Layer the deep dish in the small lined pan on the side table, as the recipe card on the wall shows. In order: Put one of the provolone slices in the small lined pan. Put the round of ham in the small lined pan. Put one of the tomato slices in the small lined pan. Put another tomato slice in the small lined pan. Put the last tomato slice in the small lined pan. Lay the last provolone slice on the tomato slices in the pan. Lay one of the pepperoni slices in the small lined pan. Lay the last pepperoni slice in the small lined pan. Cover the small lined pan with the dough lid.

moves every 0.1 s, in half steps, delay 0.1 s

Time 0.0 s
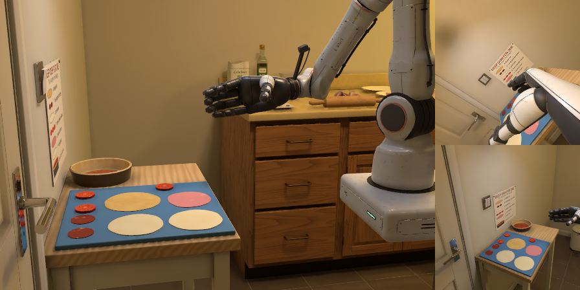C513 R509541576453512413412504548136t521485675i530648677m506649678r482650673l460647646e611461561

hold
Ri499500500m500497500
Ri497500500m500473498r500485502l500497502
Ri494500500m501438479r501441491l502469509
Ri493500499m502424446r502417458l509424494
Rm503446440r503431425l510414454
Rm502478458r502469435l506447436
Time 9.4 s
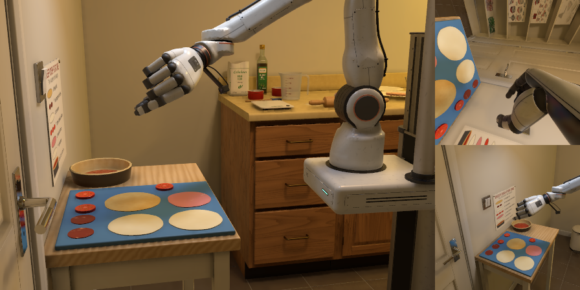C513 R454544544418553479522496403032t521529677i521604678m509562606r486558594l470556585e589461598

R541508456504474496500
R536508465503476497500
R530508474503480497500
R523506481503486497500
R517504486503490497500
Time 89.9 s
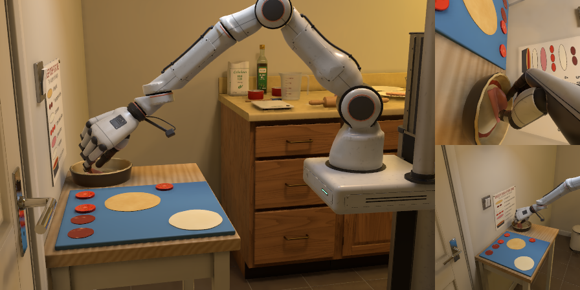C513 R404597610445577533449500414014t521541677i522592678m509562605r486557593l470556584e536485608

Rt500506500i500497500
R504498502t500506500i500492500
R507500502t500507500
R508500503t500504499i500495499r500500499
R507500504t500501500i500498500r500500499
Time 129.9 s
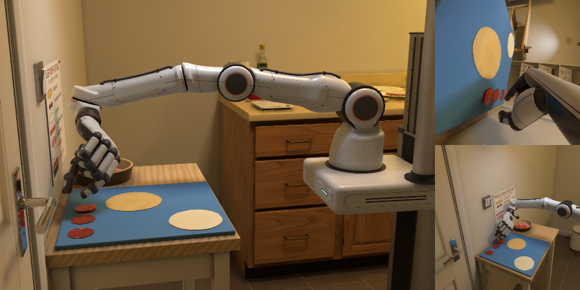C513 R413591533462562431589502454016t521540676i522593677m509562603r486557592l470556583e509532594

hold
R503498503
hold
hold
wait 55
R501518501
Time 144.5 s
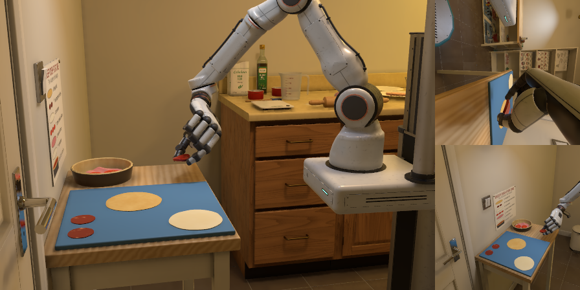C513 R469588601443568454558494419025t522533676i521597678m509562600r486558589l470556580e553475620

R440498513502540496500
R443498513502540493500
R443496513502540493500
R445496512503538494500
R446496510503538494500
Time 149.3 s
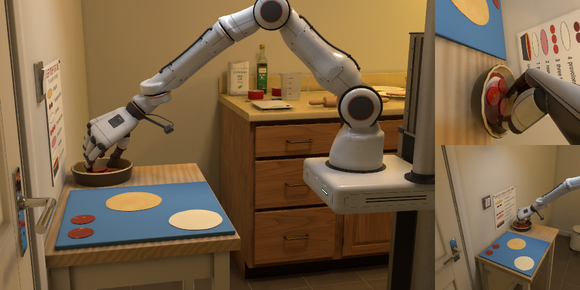C513 R406599619459584536436502423032t521529676i522604678m509561605r486558593l469556584e536485609

R513424493500486506500
R524420482498482504500
R543440456500480506500
R564476433500478506500
R572498422500476506500
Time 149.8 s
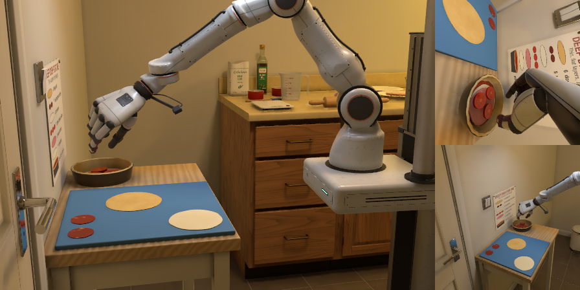C513 R414583610448581529449498414032t521529676i522604678m509561605r486558593l469556584e548476607

R575504422501474507500
R575508422500470508500
R575508422500466508500
R575508425498466507500
R574506427498466507500
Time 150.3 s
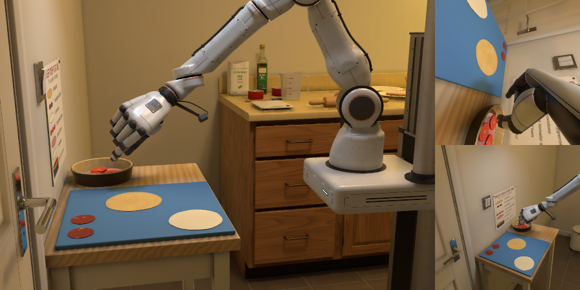C513 R433584589435575513475496403032t521529676i522604678m509561605r486558593l469556584e559469603

R572508425500464508500
R572508425500464508500
R569508428500464508500
R569506428498464510500
R569506428498464510500
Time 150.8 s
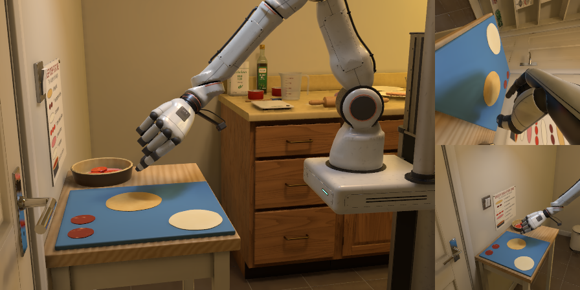C513 R451585568427568492507495400032t521529676i522604678m509561605r486558593l469556584e566466601

R569506428498464510500
R571506426500464508500
R572508425500464508500
R571510424500466508500
R569514425498470507500
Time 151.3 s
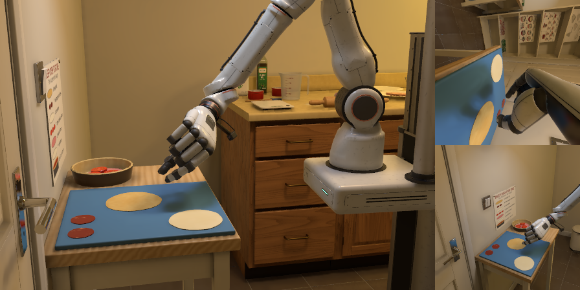C513 R470586547427561469538498407032t521529676i522604678m509561605r486558593l469556584e569465598

R565520429497474506500
R561528436497476506500
R543526453498482504500
R527520471
R513508488500494500500
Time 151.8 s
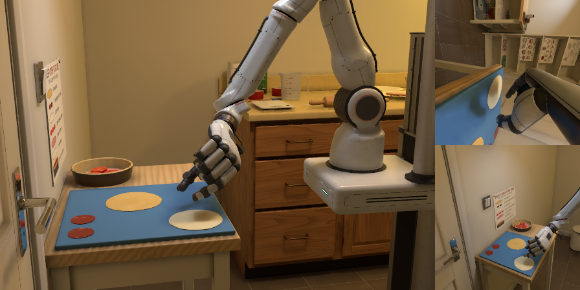C513 R483591532430557457552500415032t521529676i522604678m509561605r486558593l469556584e567466595

hold
hold
hold
hold
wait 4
R494516497
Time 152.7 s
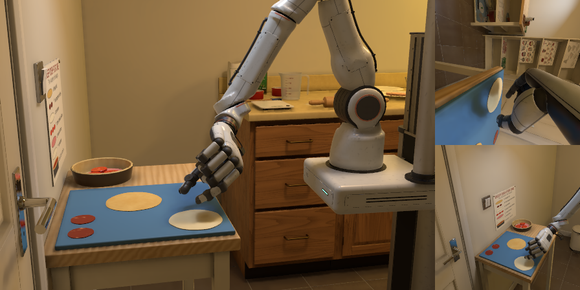C513 R483592532431558456554500416032t521529676i522604678m509561605r486558593l469556584e566466594

R489534491
R489540491
R494534494
R497526497
R500520500
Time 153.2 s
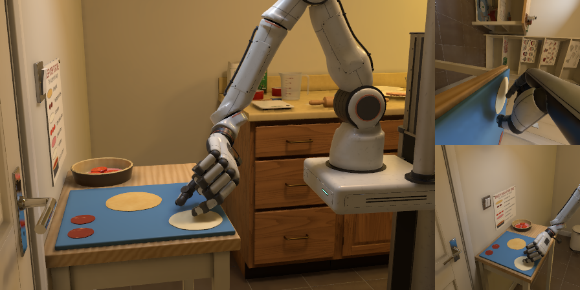C513 R481600530431558456554500416032t521529676i522604678m509561605r486558593l469556584e556471592

R501510501
hold
hold
Rt501505500i501496500
hold
Rt501505500
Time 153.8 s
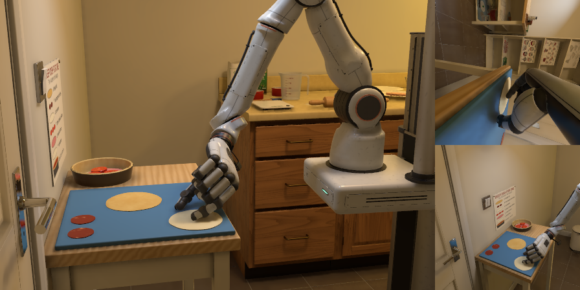C513 R481601530431557455554500416030t521531676i520603678m509561605r486558593l469556584e555471592

Rt501504500i501495500
Rt501504500
Rt501504500
Rt501504500i501495500
Rt501504500
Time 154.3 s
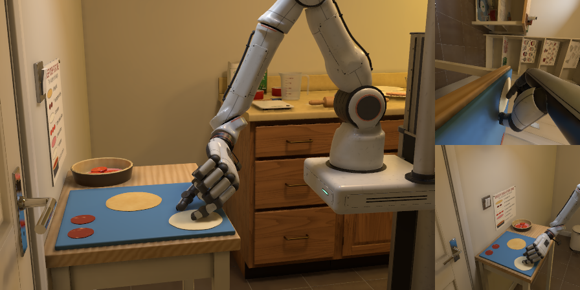C513 R481601529431557455554499416024t520536677i520603678m509561605r486558593l469556584e555471592

Rt501504500i501494500
Rt501504500
Rt501504500i501498500
Rt501504500
Rt501505500
hold
Rt501505500
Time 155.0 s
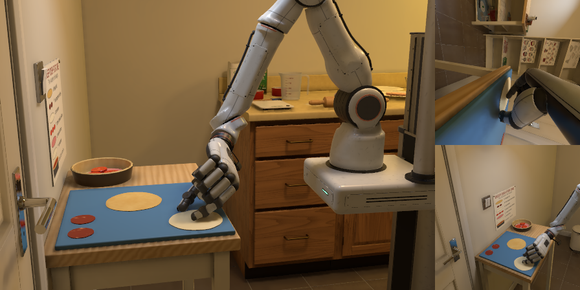C513 R481601530431557455554499416019t520542677i520604678m509561605r486558593l469556584e555471592

Rt501505500
Rt501505500
Rt501505500
Rt501505500
Rt501506500
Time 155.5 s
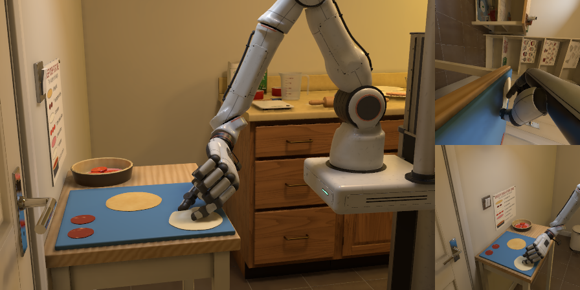C513 R481601530431557455554499416014t520548677i520604678m509561605r486558593l469556584e555471592

Rt501506500
Rt501506499
Rt501507499
hold
hold
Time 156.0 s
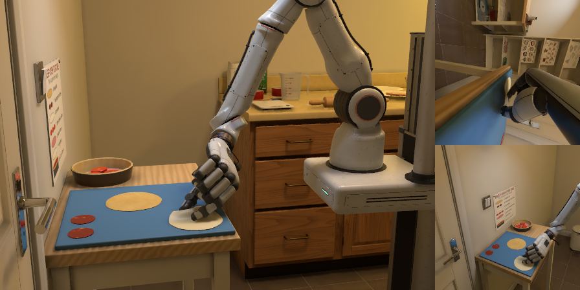C513 R481601530431557455554499416006t520556677i520604678m509561605r486558593l469556584e555471592

Rt501504500
hold
Rt501504500
Rt501505500i502497500
Rt501502500
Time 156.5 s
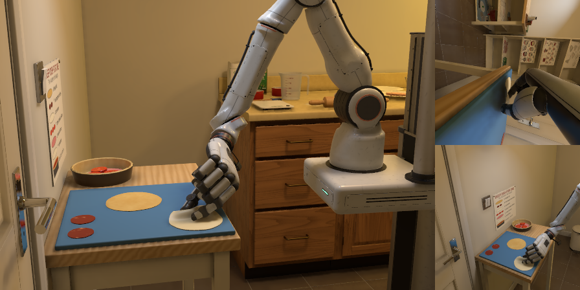C513 R481601529431557455554499416002t520559677i520604678m509561605r486558593l469556584e555471592

Rt502506498i502490499m500500499r500500499l501500499
Rt502511495i502484497m500500495r500500496l501500496
Rt502514494i503481496
Ri503483497m500500495r500500496l501501496
Rt501505498m500500495r500500496l501501496
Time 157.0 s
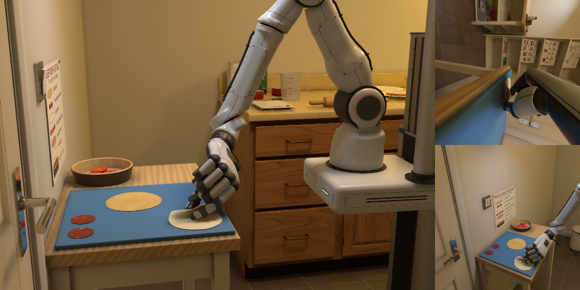C513 R481601529431557455554499416000t522571673i521597677m509561601r486557590l470556581e555471592

R501504504r500501496
Rm500500496r500501496l500501497
Rm500500496r500501496l500501497
R500502506m500500496r500501496l500501497
Rm500501496r500501496l500501497
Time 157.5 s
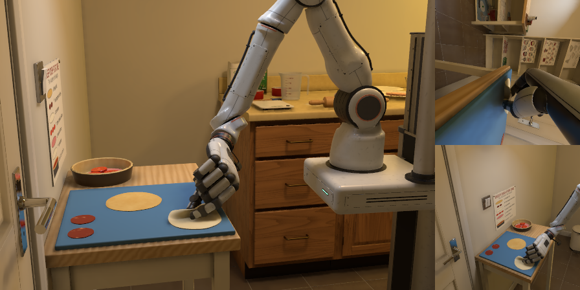C513 R481601529431557455554499416000t522571673i521596677m509562594r486558583l470558575e555471592

R500502503m500501497
Rm500502498r499502498l500501498
Rm500502498
Rt500505498r499502499
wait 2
R500494503
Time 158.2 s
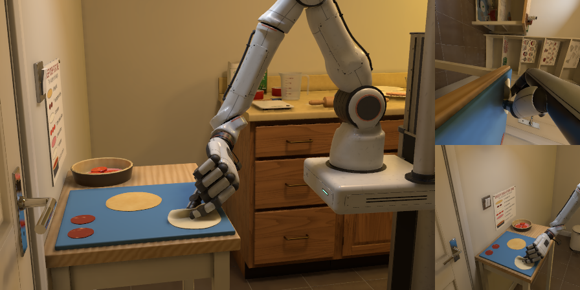C513 R481601529431557455554500416000t522571673i521595677m509564589r485561579l469559572e556471592

R501480501500502500500
R503458497
R507430493500504500500
R507408493
R507394493500504500500
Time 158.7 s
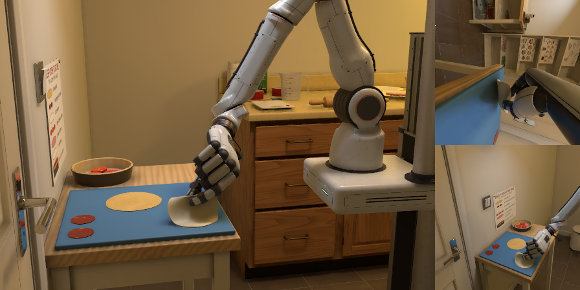C513 R482587528430557457552500415000t523571673i522594677m509564589r485561579l469559572e569465594

R490404510500506500500
R464424535500506500500
R439452558500506500500
R426480573499508501500
R422496580499508501500
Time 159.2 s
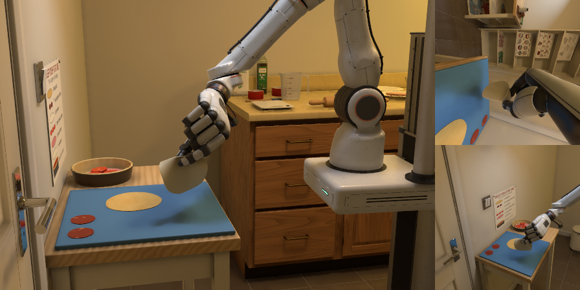C513 R471570539428557461547500412000t523571673i522594677m509564589r485561579l469559572e577463597

R422502580500510500500
R421502579500510500500
R422502578501512501500
R423500579501512501500
R425500578501512501500
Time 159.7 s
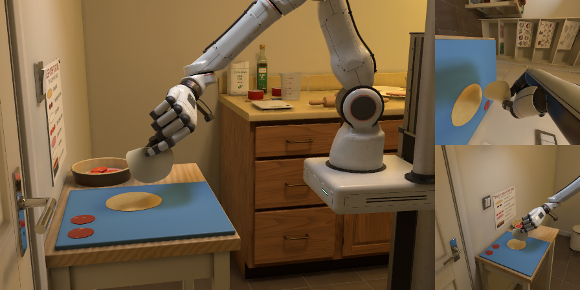C513 R449571560425558467540499408000t523570673i522594677m509564589r485561579l469559572e563467602

R423500579501512501500
R425500578501512501500t500506498
R423498579501512501500
R425498578501512501500i501491498
R432498571501510501500
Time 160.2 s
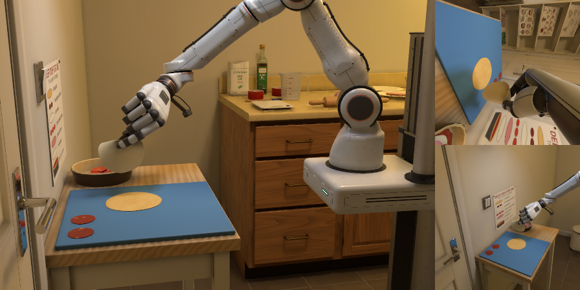C513 R428571581422558475531500405000t522570674i522594677m509564589r485561579l469559572e550475609

R442498561500508503500i501490498
R455498549500506503500i502490498
R470498532
R484498518501504501500t501508497
hold
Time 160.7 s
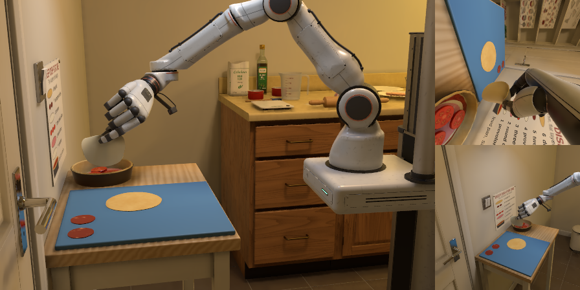C513 R417571593421558477527500404000t523570674i522593677m509564589r485561579l469559572e543480614

hold
hold
Ri501490497
hold
hold
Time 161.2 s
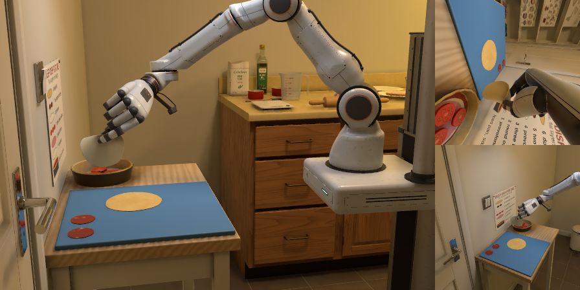C513 R417571593421557478526500404000t523570674i522593677m509564589r485561579l469559572e543480613

hold
R503498497
hold
R503498500
hold
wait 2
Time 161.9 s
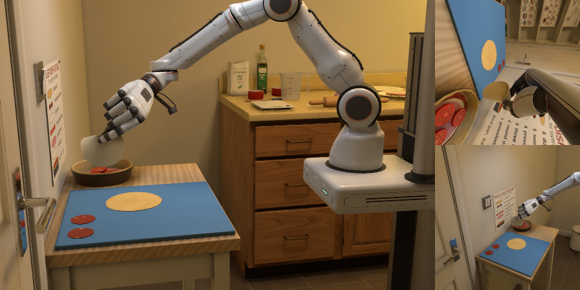C513 R417571592421557478526500404000t523570674i522593677m509564589r485561579l469559572e543480613

hold
hold
hold
hold
hold
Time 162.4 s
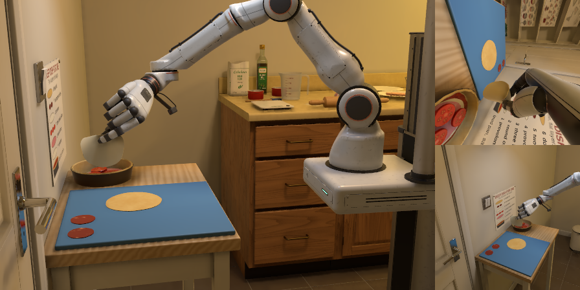C513 R417571592421557478526500404000t523570674i522593677m509564589r485561579l469559572e543480613

hold
hold
hold
hold
hold
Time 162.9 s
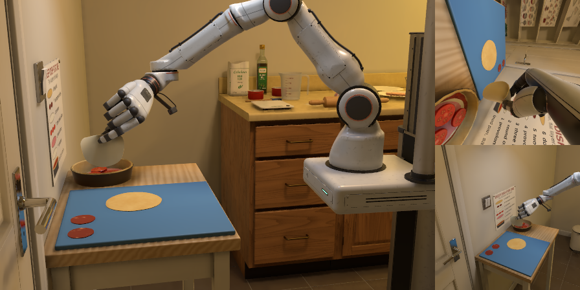C513 R417571592421557478526500404000t523570674i522593677m509564589r485561579l469559572e543480613

hold
hold
hold
hold
hold
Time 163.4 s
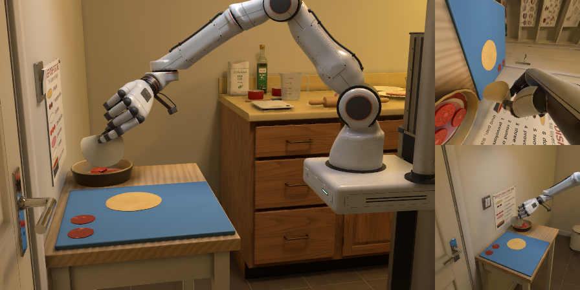C513 R417571592421557478526500404000t523570674i522593677m509564589r485561579l469559572e543480613

hold
hold
hold
R498514516
R492532532
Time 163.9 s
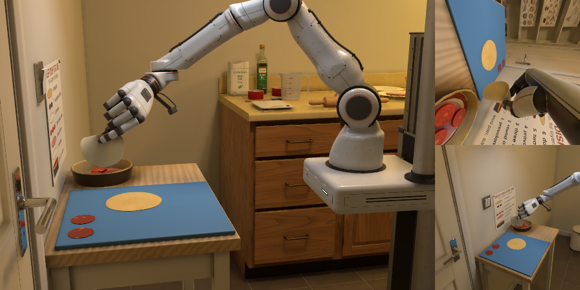C513 R416572594421557479526500404000t523570674i522593677m509564589r485561579l469559572e542481614

R489544544
R489548546
R490548551
R490546551
R486544552
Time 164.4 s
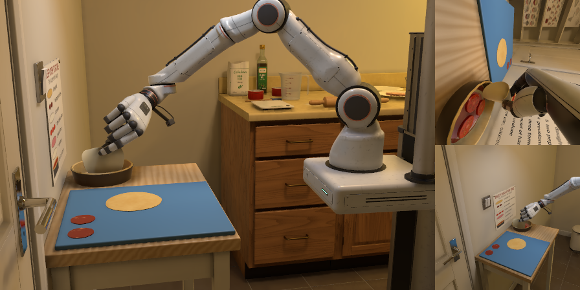C513 R413585606421557478527500404000t523570674i522593677m509564589r485561579l469559572e535490621

R486546549
R489544549
R491536542
R495526532
R497518520
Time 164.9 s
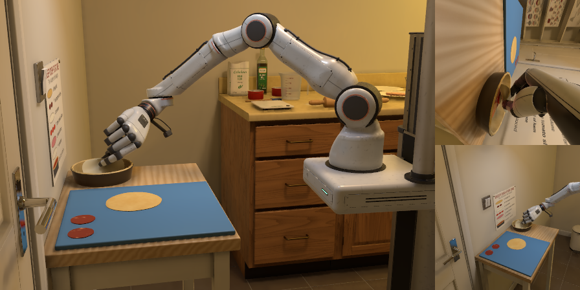C513 R410596618421557478527500404000t523570674i522593677m509564589r485561579l469559572e529500628

R498508510
hold
hold
hold
hold
Rt500504498i501490498m500499501r500500501l500500501
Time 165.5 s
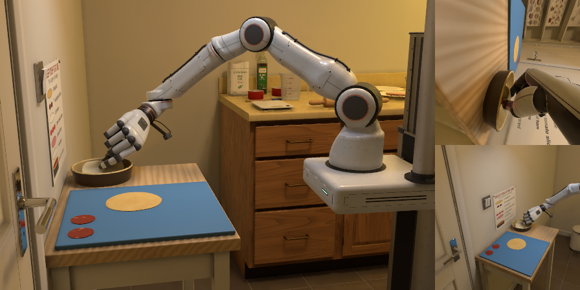C513 R409597620421557478526500404000t523570674i522593677m509564589r485561579l469559572e528501629

Rt499493501i500492499m500498507r500497504l500500504
Rt499480503i500494501m499498514r500499507l501497509
Rt499477503i500496501r500498508l502496510
Rt499480501m500500508l501499504
Rt500490500r500500503l500500502
Rt500498500m500500503r500500503l500500502
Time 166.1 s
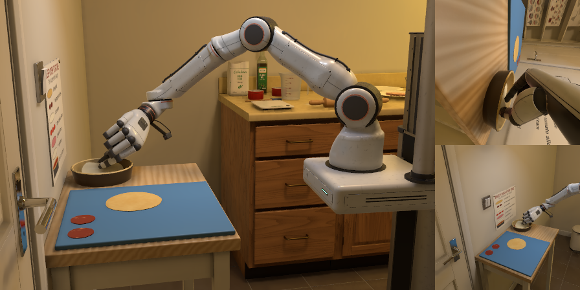C513 R409597620421557478526500404009t521545677i522588678m509562603r486558589l469556581e528501629

hold
Rt500502500r500500503
Rr500499502l501500501
Rr500499502
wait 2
R503472500500498500500t500494500i500506500
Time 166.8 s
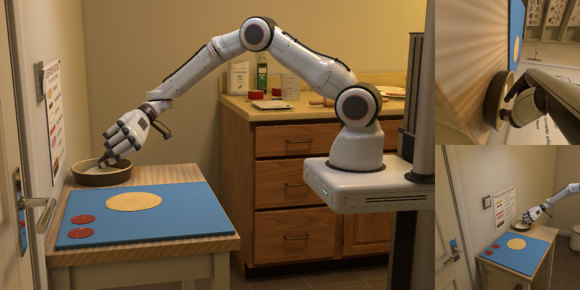C513 R409597620421557478526500404009t522545677i522588678m509562605r486557594l470556584e528501629

R503446494t500492500i500508500
R506430469500498500500i499507500
R510438438
R512460411500498500500
R516488396500496500500
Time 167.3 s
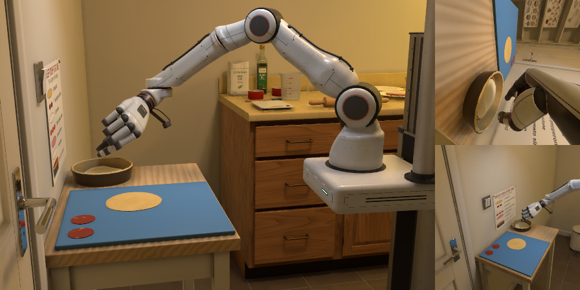C513 R410584611421557477528500404020t521537677i522595678m509562606r486557594l470556584e533492622

R515504389500494500500
R516502390
R518502389499494501500
R518502389499494501500
R516502390500494500500
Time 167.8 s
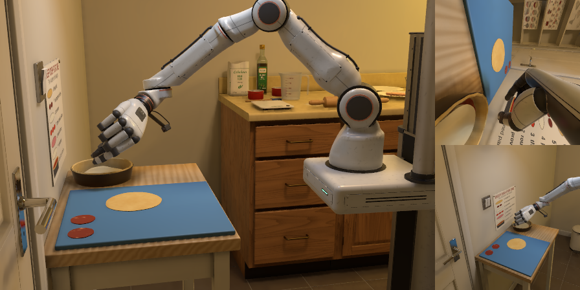C513 R414584581422557474531500405020t521537677i521595678m509562606r486557594l470556584e536486610

R516500390500494500500
R518502389497494500500
R516504390497494500500
R516504390
R516506393499494501500
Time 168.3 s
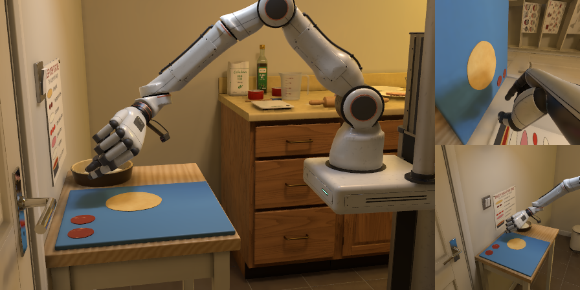C513 R418586551424558471535500406020t521537677i521595678m509562606r486557594l470556584e537484598

R518516397
R516524407500496500500
R511524431
R506518461499498501500
R505508485
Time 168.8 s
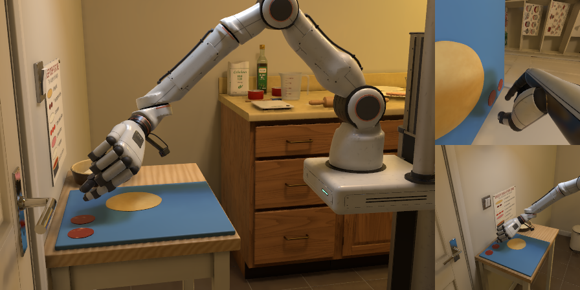C513 R422591527424558470537501407020t521537677i521595678m509562606r486557594l470556584e535486589

R503500497
hold
hold
hold
hold
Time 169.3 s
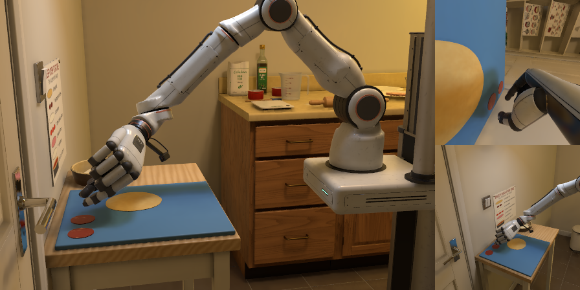C513 R422592526424557469538500407020t521537677i521595678m509562606r486557594l470556584e535486589

hold
R500498503
hold
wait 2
R494514500m499500500
R487532498i501500500
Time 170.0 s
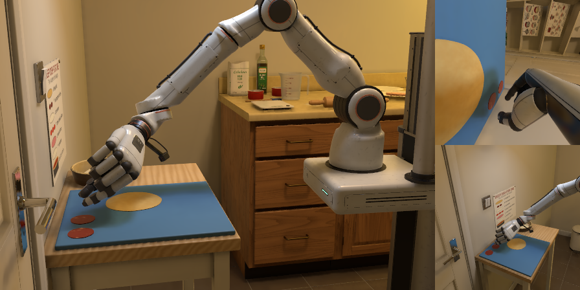C513 R421593526424557469538500407020t521537677i521595678m509562606r486557594l470556584e534487589

R487542498
R493534498
R497526500
R500518500
R501508501
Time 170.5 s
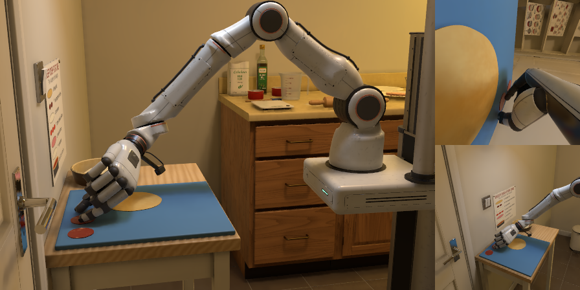C513 R419601525424557469538500408020t521537677i522595678m508562606r486557594l470556584e529493588

Ri499501500m501500500
hold
Ri499501500
Rt500503500i499499500
R501502501t500505500i500496500
R501500501
Rt501505500i501495500
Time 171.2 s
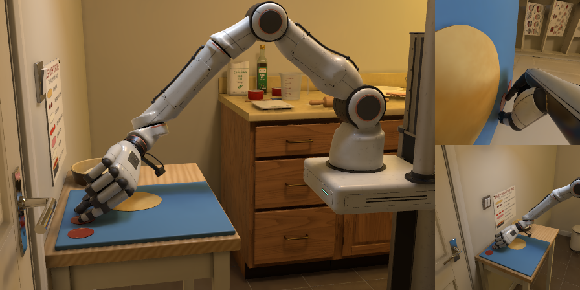C513 R419602525424557468538500408017t521540677i521594678m509562606r486557594l470556584e529493588

Rt501504500i501495500
Rt500504500i500495500
Rt500504500i501494500
Rt500504500i501493500
Rt500504500i501492499
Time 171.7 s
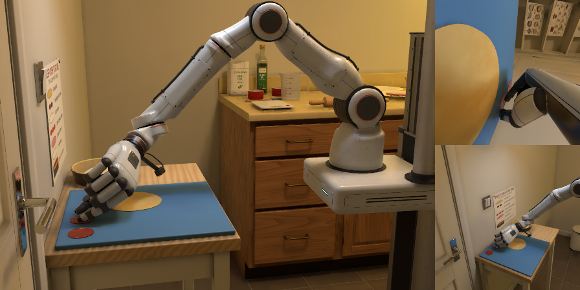C513 R419601525424557468538500408009t521546677i521591679m509562606r486557594l470556584e529493588

Rt500504500i501492499
Rt500504500i501492499
R503502503t500504500
Rt500504500i501493500
Rt500505500i501493500
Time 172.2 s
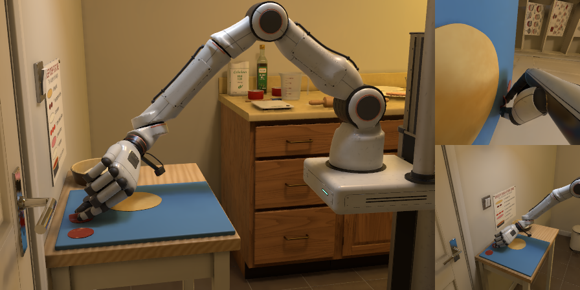C513 R419601525424557468538500408000t521552677i522584679m509562606r486557594l470556584e529493588

Rt500505500i501492499
Rt500505500i501491499
Rt500505500i501495499
Rt500506500
Rt500507499
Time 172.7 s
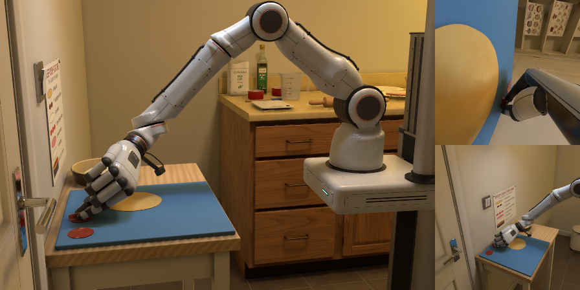C513 R419601525424557468538500408000t521557678i522580680m509562606r486557594l470556584e529493588

Rt500505498i501490498
R501502501t501511496i503483495m500500497r500500497l500500498
R503490500t502516494i504478493m500499495r500500496l501500496
R503474500t502518493i504478492r500500496
R503448503500502500500m500500495r500500496l501501496
